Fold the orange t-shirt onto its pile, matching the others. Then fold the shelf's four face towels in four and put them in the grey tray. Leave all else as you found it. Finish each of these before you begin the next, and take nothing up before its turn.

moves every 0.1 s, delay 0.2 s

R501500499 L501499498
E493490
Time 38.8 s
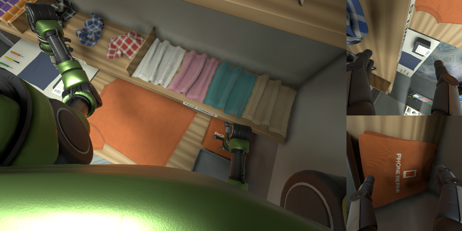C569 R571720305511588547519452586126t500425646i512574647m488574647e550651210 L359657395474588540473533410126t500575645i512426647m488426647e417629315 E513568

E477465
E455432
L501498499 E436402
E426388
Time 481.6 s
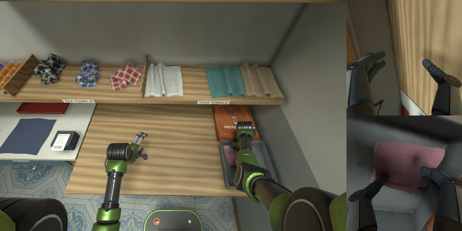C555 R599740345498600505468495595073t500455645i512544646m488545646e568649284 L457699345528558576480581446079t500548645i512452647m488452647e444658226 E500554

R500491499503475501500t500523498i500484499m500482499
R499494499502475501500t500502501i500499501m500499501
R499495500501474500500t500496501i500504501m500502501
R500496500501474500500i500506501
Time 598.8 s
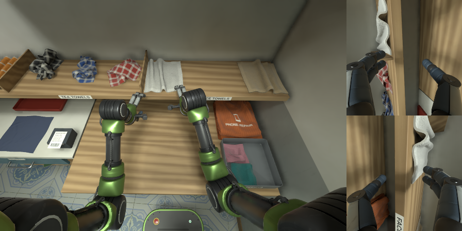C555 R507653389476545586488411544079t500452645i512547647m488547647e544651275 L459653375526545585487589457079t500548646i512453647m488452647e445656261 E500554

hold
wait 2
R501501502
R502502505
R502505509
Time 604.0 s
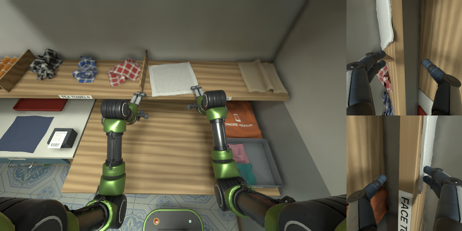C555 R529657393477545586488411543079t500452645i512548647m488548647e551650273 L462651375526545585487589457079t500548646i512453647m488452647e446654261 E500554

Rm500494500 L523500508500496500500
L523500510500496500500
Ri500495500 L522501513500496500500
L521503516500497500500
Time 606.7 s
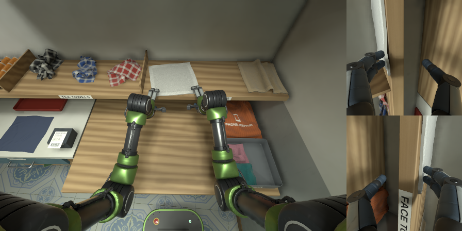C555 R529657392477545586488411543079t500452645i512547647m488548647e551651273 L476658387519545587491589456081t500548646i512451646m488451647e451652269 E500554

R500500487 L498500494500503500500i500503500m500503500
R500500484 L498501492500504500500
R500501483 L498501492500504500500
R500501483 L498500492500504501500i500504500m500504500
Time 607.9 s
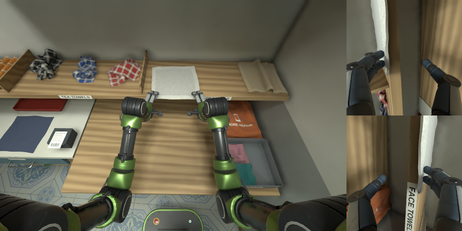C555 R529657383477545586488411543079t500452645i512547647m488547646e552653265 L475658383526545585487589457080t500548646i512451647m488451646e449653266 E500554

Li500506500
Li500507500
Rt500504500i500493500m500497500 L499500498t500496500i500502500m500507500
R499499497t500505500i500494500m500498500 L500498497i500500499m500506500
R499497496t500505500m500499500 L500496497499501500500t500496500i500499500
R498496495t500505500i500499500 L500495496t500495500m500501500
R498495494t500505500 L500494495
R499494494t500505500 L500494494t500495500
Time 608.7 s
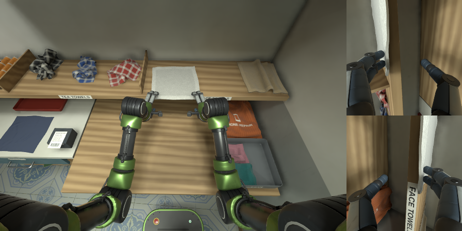C555 R529657382477545586488411544074t500456645i512547646m488548646e552653264 L475657383527545585486589457076t500545646i512451646m488453646e449653266 E500554

R499494494t500505500 L501494494t500495500
R499494494t500505500 L501494494t500495500
R499494494t500505500 L501495494t500495500
R499495496t500505500 L500495496t500495500
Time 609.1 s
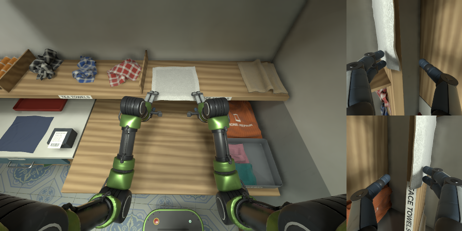C555 R528658382476545586488411544068t500462645i512547646m488547646e551655265 L474658382527546585486589456070t500539646i512450647m488453646e448655266 E500554

R500495498t500505500 L500495498t500495500
R500496500t500505500 L500495500t500495500
R500495501t500505500 L501495501t500495500
R499495501t500505500 L501495501t500494500
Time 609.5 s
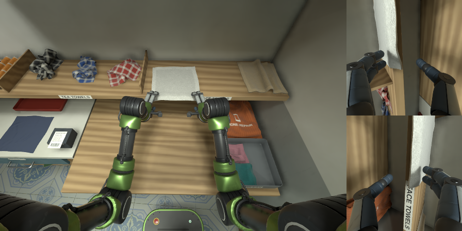C555 R529654380477545586488411544062t500468646i512547646m488547646e552653264 L475654380527546585486589456064t500533646i512450647m488453646e449653265 E500554

R499495501t500505500 L501495501t500494500
R499495501t500505500 Lt500494500
Rt500505500 L500496500t500494500
R500496501t500505500 L501495500t500494500
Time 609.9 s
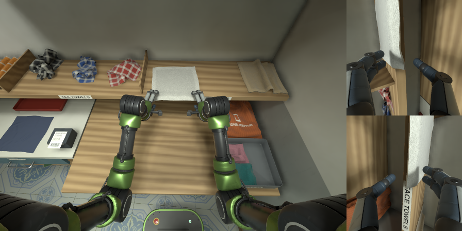C555 R528655381476545586488411544056t500474646i512547646m488547646e551655266 L475655382527546585486589456058t500526646i512450647m488453646e449655267 E500554

R500496501t500505500 L501495501t500494500
R500495501t500505500 L501495501t500494500
R499495500t500505500 L500495501t500494500
R499495500t500505500 L500495501t500494500
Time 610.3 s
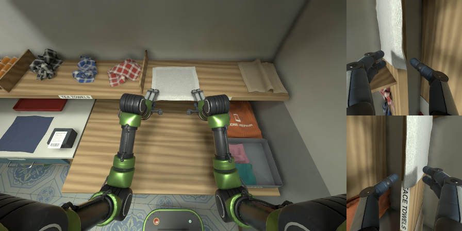C555 R528652381477545586488411544050t500480646i512547646m488547646e551653266 L476652381527546585486589456051t500519646i512450647m488453646e449652267 E500554

R499495501t500505500 L500495501t500494500
R499495501t500505500 L501496501t500494500
R499495501t500505500 L501496501t500494500
R500496501t500505500 L501496501t500494500
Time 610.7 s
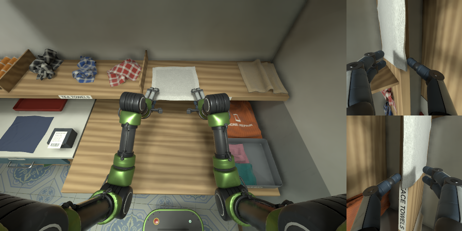C555 R527652383476545586488411544044t500486646i512547646m488547646e551654268 L475652383527546585486589456044t500512646i512450647m488453646e449654269 E500554

R500496501t500505500 L501496500t500494500
R500497500t500505500 L500496500t500494500
Rt500505500 Lt500496498i500503500m500504500
Rt500505500 Lt500487492i500513499m500514499
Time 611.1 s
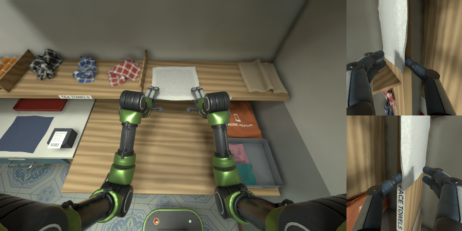C555 R527651383476545586488411544038t500491646i512547646m488547646e550654270 L475651383527546585486589456037t500505646i512450647m488453646e449654270 E500554

Rt500505500 Lt500498500i500505500m500505500
Rt500508496i500492500m500491500 Li500505500m500505500
R500499499t500502500i500496501m500496501 Li500505501m500505501
Ri500495500m500494500 Li500505500m500505500
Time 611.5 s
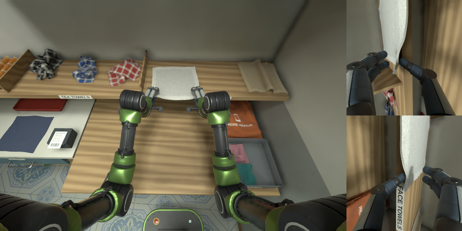C555 R527651383476545586488411544032t500497646i512546646m488547646e550654270 L475651384527546585486589456021t500498643i512458646m488461646e449653271 E500554

Ri500495500m500495500 Li500505500m500505500
Li500505500m500505500
Ri500495500m500495500 Li500505500m500505500
Ri500495500m500495500 Li500505500m500505500
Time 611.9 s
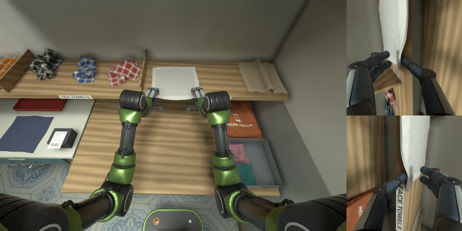C555 R527651383476545586488411544025t500499645i512541647m488540646e550654270 L475651384527546585486589456020t500501646i512462647m488466646e449653271 E500554

Ri500495500m500495500 Li500505500m500505500
Ri500495500m500495500 Li500505500m500505500
Ri500495500m500495500 Li500505500m500505500
Ri500495500m500495500 Li500506500m500505500
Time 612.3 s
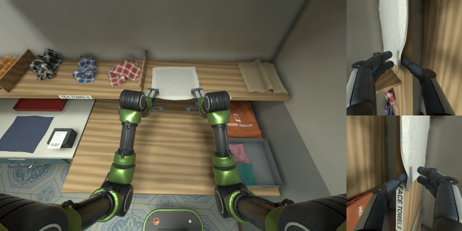C555 R527651383476545586488411544019t500498646i512534647m488534646e550654270 L475651384527546585486589456014t500501646i512468647m488472646e449653271 E500554

Ri500495500m500495500 Li500506500m500505500
Ri500495500m500495500 Li500506500m500505500
Ri500495500m500495500 Li500506500m500505500
Ri500495500m500495500 Li500506500m500505500
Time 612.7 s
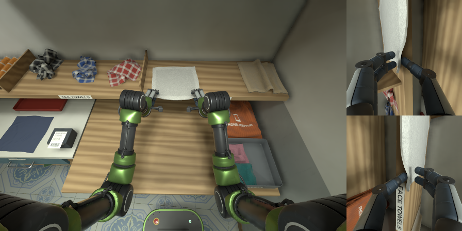C555 R527651383476545586488411544013t500498646i512529647m488528647e550654270 L475651384527546585486589456008t500501646i512475647m488478646e449653271 E500554

Ri500495500m500495500 Li500506500m500505500
Ri500495500m500495500 Li500506500m500505500
Ri500495500m500495500 Li500506500m500505500
Ri500495500m500495500 Li500506500m500505500
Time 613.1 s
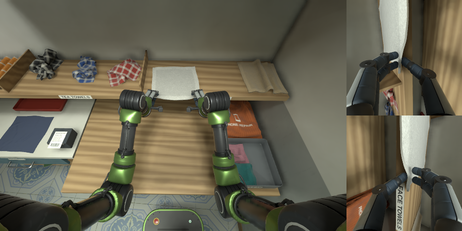C555 R527651383476545586488411544007t500498646i512523647m488523646e550654270 L475651384527546585486589456002t500501646i512481647m488483647e449653271 E500554

Ri500495500m500495500 Li500506500m500506500
Ri500495500m500495500 Li500507499m500506499
Ri500495500m500495500 Li500508499m500507499
Ri500495500m500495500 Li500508499m500508499
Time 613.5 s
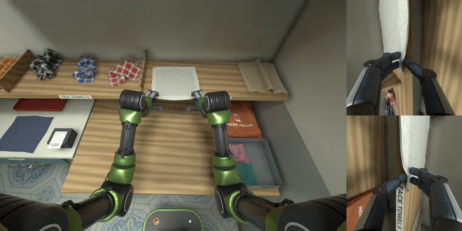C555 R527651383476545586488411544002t500498646i512518647m488517647e550654270 L475651384527546585486589456001t500503647i512485648m488485648e449653271 E500554

Ri500494500m500494500 Li500508499
Ri500494500m500494500 Li500509498m500504498
Ri500493499m500493499 Li500510498m500503498
Ri500492499m500492499 Lt500488494i500511495m500511495
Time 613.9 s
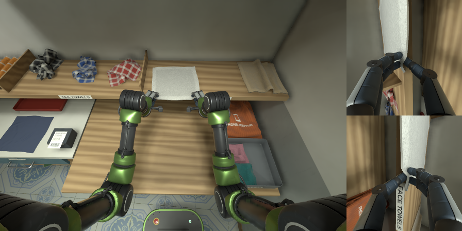C555 R527651383476545586488411544000t500497646i512514647m488514648e550654270 L475651384527546585486589456000t500505647i512489649m488487648e449654271 E500554

Ri500492499m500492499 Lt500476486i500520490m500521491
Ri500492499m500497499 Lt500466475i500529483m500529485
Ri500491498 Lt500465473i500530482m500528484
Rt500511495i500491496m500490496 Lt500466474m500527485
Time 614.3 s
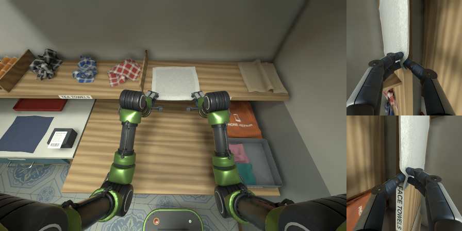C555 R528649382477545586488411544000t500494647i512510649m488512649e551652269 L476649383527546585486589456000t500503646i512491648m488492646e450651270 E500554

Rt500524486i500481490m500479491 Lt500467475
Rt500534476i500472484m500470485
Rt500536473i500469482m500469483
hold
Ri500470483
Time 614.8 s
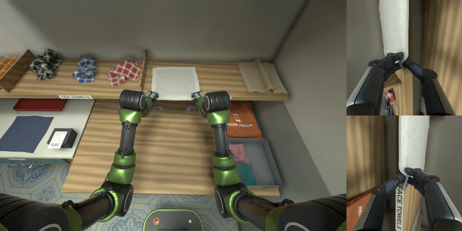C555 R528649382477545586488411543000t500496646i512509648m488510648e551652269 L476649383527546585486589457000t500502645i512491647m488493646e450651270 E500554

Rt500534475
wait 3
R500500495500501501500 L500498496
R500499491 L500497492501500500500
R500497485501500501500 L500495486502500500500
R500495480502500501500 L500494481503500499500
R500494476503500501500t500533475i500471483 L500494475504500499500
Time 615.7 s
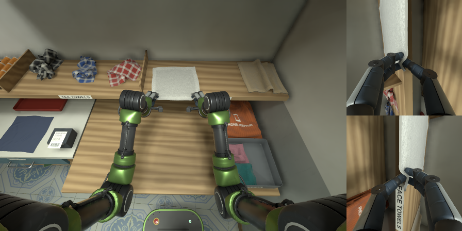C555 R528648381477545586488410543000t500498645i512509647m488509647e551652267 L476648382527545585486589457000t500502645i512491647m488493646e450652268 E500554

R500494471504500501500 L499494471504500499500
R499495469504500501500 L499496469504500499500
R499497468504500501500 L499497468504500499500
R498500469 L499500468
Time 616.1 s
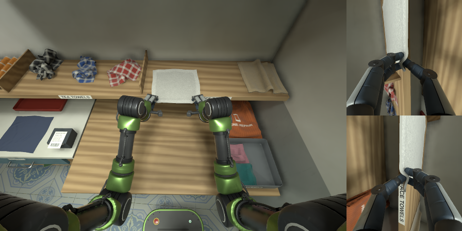C555 R527649375476542588489409540000t500498645i512508647m488509647e552656260 L475649375527542587487591460000t500502645i512491647m488493646e448656261 E500554

R498503469 L499502469502500499500
R498506469 L499506469
R497509469 L498509470
R497511469 L498512469
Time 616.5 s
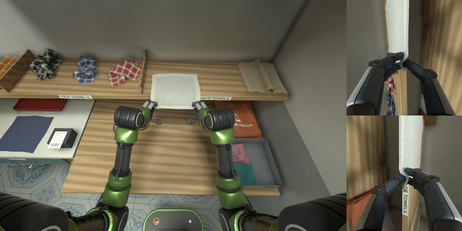C555 R527647364476539589490408538000t500498645i512508647m488509647e554656249 L476647365528539588488592463000t500502645i512491647m488493646e446655250 E500554

R496513470499500500500 L497513470499500500500
R496514471498500500500 L497514470498500501500
R496514472496500499500 L497515472496500501500
R496515473495500499500 L497515473495500502500
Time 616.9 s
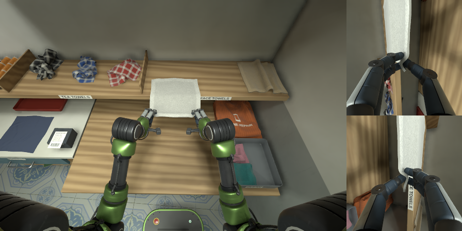C555 R526650356476539589490408538000t500498645i512508647m488509647e556656241 L475650357528539588488592463000t500502645i512491647m488493646e445656242 E500554

R495516473494500498500 L496516473494500502500
R495517473493500498500 L496517474493500502500
R495518473493500498500 L495518474493500502500
R495518474493500498500 L495518474493500502500
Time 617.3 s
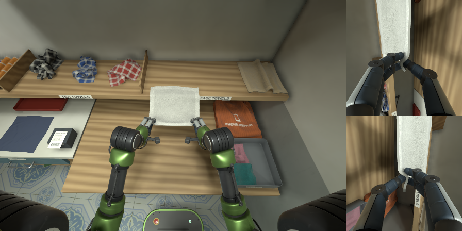C554 R525656347477544587489410543000t500498645i512508647m488509647e558655232 L474656347527544585487590458000t500502645i512491647m488493646e442655232 E500554

R495518475494500499500 L495519474494500502500
R494519475494500499500 L495519474495500502500
R494520475494500499500 L495520476495500502500
R494521477494500499500 L495521477495500502500
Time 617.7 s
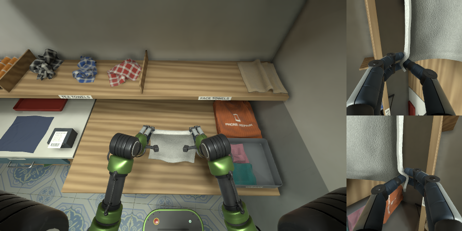C554 R523661340478550583487414549000t500498645i512508647m488509647e560655228 L473661340526550582485586452000t500502645i512491647m488493646e441654227 E500554

R495522480494500499500 L495522480495500502500
R496521484495500499500 L496521484495500502500
R496520487495500499500 L497520487495500501500
R497516491496499499500 L498516491496500501500
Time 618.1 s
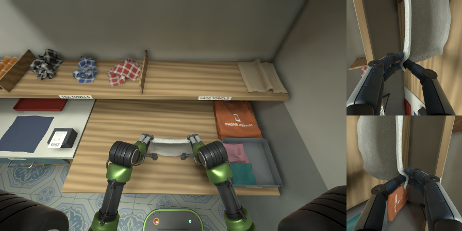C554 R521669332478556580486417555000t500498645i512508647m488509647e564653223 L471669332525556579483583447000t500502645i512491647m488493646e438653219 E500554

R498513493497499499500 L498513493497500501500
hold
R499504497
hold
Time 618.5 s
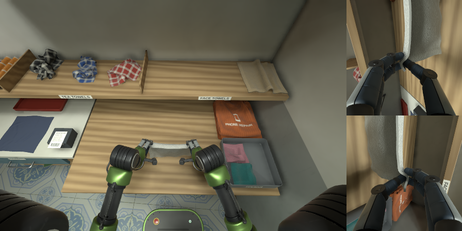C554 R520674329479560577485420558000t500498645i512508647m488509647e565653222 L470674330524559577482580443000t500502645i512491647m488493646e438652217 E500554

L500500499
hold
hold
hold
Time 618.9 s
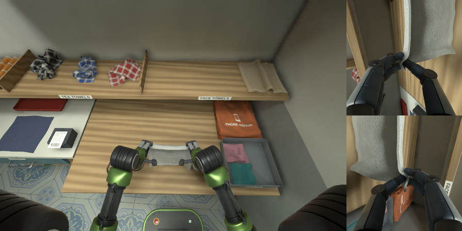C554 R520675329479560577485420558000t500498645i512508647m488509647e565653222 L470675329524560576482580443000t500502645i512491647m488493646e438652217 E500554

hold
hold
hold
hold
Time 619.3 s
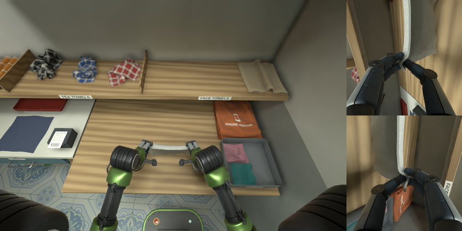C554 R520675329479560577485420558000t500498645i512508647m488509647e565653222 L470675329524560576482580443000t500502645i512491647m488493646e438652217 E500554

hold
hold
R500503500 L500503500
R501506501 L500507501
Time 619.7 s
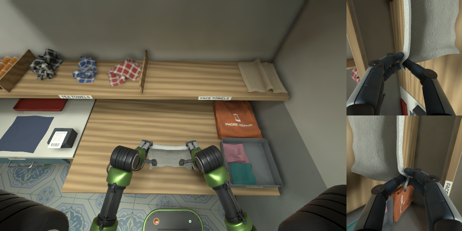C554 R520675329479560577485420558000t500498645i512508647m488509647e565653222 L470675329524560576482580443000t500502645i512491647m488493646e438652217 E500554

R501511503 L500512502
R501515504501500499500 L499516503
R501520507 L499520506
R501522510 L499522509
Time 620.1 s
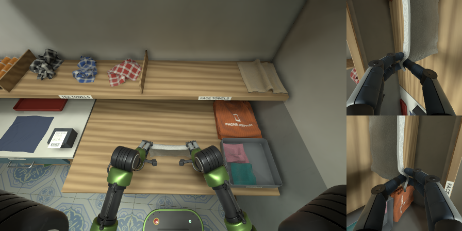C554 R520677329479560577485420558000t500498645i512508647m488509647e565653222 L470677330524560576482580443000t500502645i512491647m488493646e438652217 E500554

R501523513501500500500 L500523513
R501523516 L500523516501500499500
R501522519501500500500 L500522519
R500521522 L500521521
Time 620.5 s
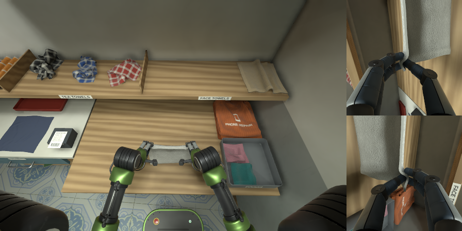C554 R521684333479560578484420557000t500498645i512508647m488509647e564653223 L470684333524560577482580443000t500502645i512491647m488493646e439653219 E500554

R500519523501500500500 L500520523
R500519524501500500500 L500520523501500500500
R501519524 L500519524
R501519523 L500519523
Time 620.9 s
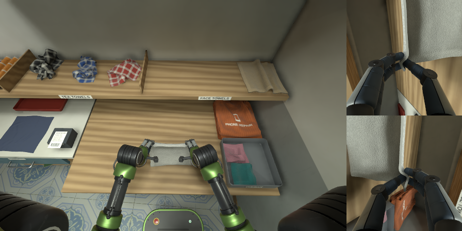C554 R521691340479559578484419557000t500498645i512508647m488509647e561654228 L470691340525559577482581444000t500502645i512491647m488493646e441654224 E500554

R500518522 L500519523
R500518522 L500519522
R500518522 L500518522
R501518523 L500517523
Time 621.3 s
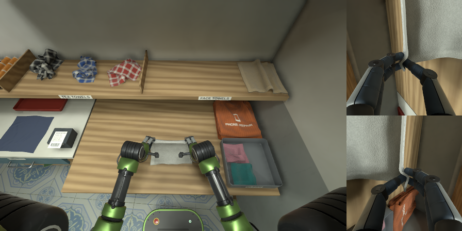C554 R521697348479558578485419556000t500498645i512508647m488509647e558655233 L470698348525558577482581444000t500502645i512491647m488493646e442655231 E500554

R501518523 L500517523
R501517524 L500517523
R501517523 L500517523
R500516523 L500517523
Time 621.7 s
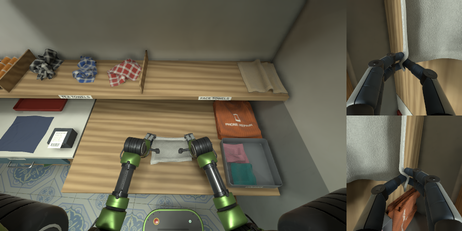C555 R521703355479558578484419556000t500498645i512508647m488509647e556656240 L470704355525558577482581444000t500502645i512491647m488493646e444656238 E500554

R501515521 L500515521
R501513519 L500513518
R501509515 L500510514
R500507510 L500506511
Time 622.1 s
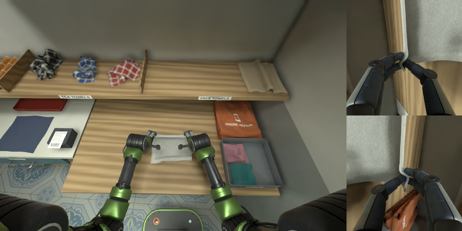C555 R521708362479558578484419556000t500498645i512508647m488509647e554656245 L470708362525558577482581444000t500502645i512491647m488493646e445656243 E500554

R500503506 L500504506
hold
hold
hold
